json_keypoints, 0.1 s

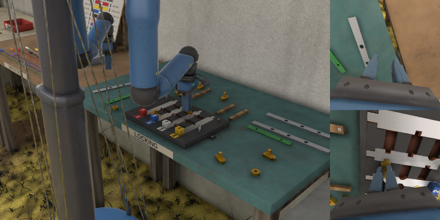R 369 -126 44, 0 0 -100, -94 -34 0, 11. L 358 400 91, 0 0 -100, 52 85 0, 37. Base. Camera -714 -1145 769, 61 65 -44, 73 -69 0
{"right": {"points": [369.6, -126.8, 164.0, 383.9, -121.2, 44.0, 354.7, -131.7, 44.1]}, "left": {"points": [358.0, 399.4, 210.7, 372.9, 423.9, 90.8, 343.0, 375.3, 90.7]}, "base": [0.0, 0.0, 0.000]}

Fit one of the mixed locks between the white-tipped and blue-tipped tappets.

{"right": {"points": [369.7, -126.8, 160.8, 378.8, -123.0, 40.8, 360.0, -129.9, 40.8]}, "left": {"points": [357.9, 399.6, 210.7, 372.8, 424.0, 90.7, 343.0, 375.4, 90.6]}, "base": [0.1, -0.1, 0.000]}
